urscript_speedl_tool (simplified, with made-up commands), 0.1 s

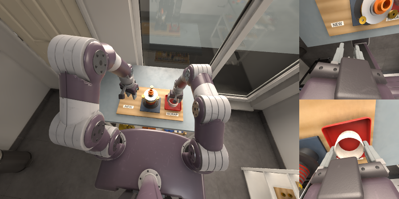R 201 815 454, 0 100 0, 99 0 -13, 84. L -113 602 369, 1 100 1, 89 0 -46, 33. Base. Head 7 60. Camera 885, 0 87 49, 100 0 0

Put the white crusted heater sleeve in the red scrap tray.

right: speedl(in_tool([0.005, 0.003, 0.034, 0.00, 0.00, 0.00]), a=5)
right: rq_move(54)
left: speedl(in_tool([0.000, 0.000, 0.000, 0.00, 0.00, 0.00]), a=5)
left: rq_move(164)
set_base([0.000, 0.000, 0.00])
set_head([0.00, 0.00])
